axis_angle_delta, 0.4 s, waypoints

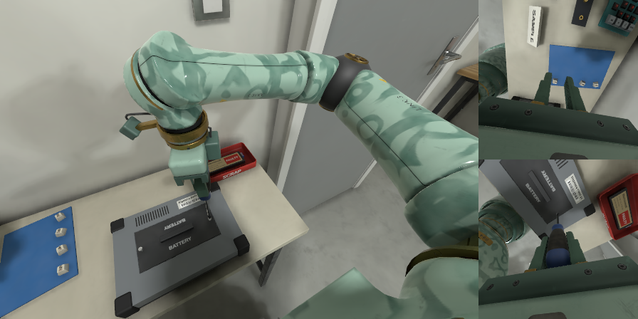R 399 -73 197, -1 -5 -100, 94 -34 1, 29. L 444 364 169, 1 -2 -100, 100 0 1, 24. Base. Camera 166 -36 504, 61 -31 -73, -45 -89 0

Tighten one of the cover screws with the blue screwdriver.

right position: -0.1 0.1 -0.4; rotation: 0.00 0.01 -1.00 52.8; gripper: 0.0
left position: 0.0 0.0 0.0
base: 0.0 0.0 0.0
